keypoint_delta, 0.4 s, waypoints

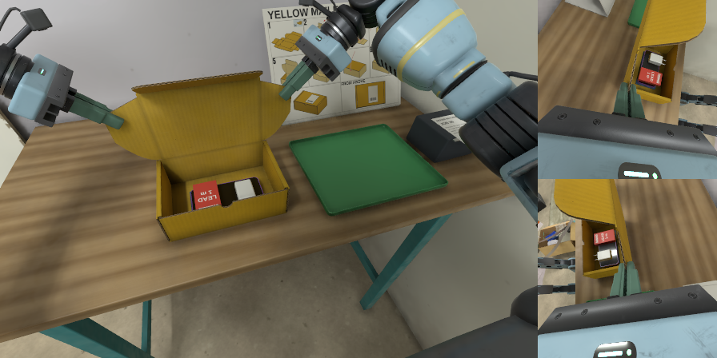R 33 246 480, -68 71 -21, -29 0 96, 2. L -268 248 384, 65 71 27, 38 0 -93, 2. Base. Head -17 46. Camera 1256, 0 72 69, 100 0 0

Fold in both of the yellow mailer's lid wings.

R507503471489500528495498538 L508503479495498521486496526 B500500500 E500500
